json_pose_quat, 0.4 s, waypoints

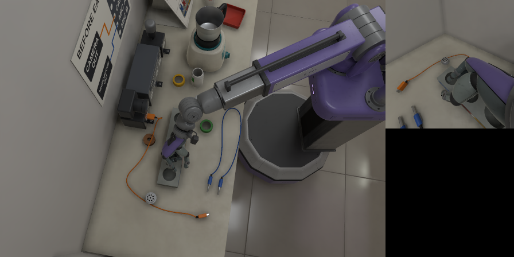R 632 376 83, -32 53 -79, 94 28 -20, 11, tips 15 26 122, 15 69 123, 6 36 87, -9 31 78, -18 32 70. Base. Camera 604 600 1169, -2 -32 -95, -100 1 2
{"arm": {"position": [0.632, 0.376, 0.083], "rotation": [0.309, -0.592, -0.736, -0.110], "gripper": 0.011, "thumb": [0.015, 0.026, 0.122], "index": [0.015, 0.069, 0.123], "middle": [0.006, 0.036, 0.087], "ring": [-0.009, 0.031, 0.078], "little": [-0.018, 0.032, 0.070]}, "base": [0.000, 0.000, 0.000]}

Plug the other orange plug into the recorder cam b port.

{"arm": {"position": [0.610, 0.418, 0.073], "rotation": [0.310, -0.408, -0.855, -0.077], "index": [0.015, 0.068, 0.123], "middle": [0.006, 0.036, 0.086], "ring": [-0.008, 0.031, 0.077]}}
